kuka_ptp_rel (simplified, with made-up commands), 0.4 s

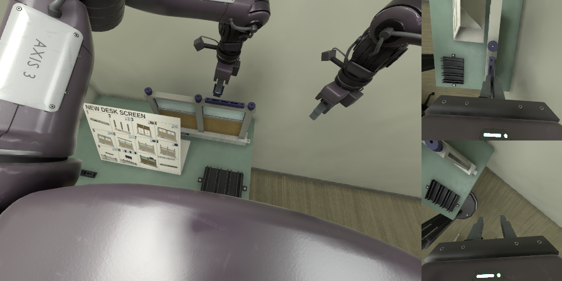R joints 124 45 -125 97 -77 21 97, 507 -271 358, 0 -1 -100, 65 -76 0, 38. L joints 116 1 -126 69 -75 32 62, 566 68 347, 0 16 -99, 100 0 0, 5. Torso joints 938. Base. Camera 122 11 770, 47 9 -88, 19 -98 0

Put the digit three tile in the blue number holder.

L: PTP_REL {A1 -0.10, A2 0.12, A3 0.01, A4 0.17, A5 0.09, A6 -0.18, A7 0.10}
L: GRIP(0.0)
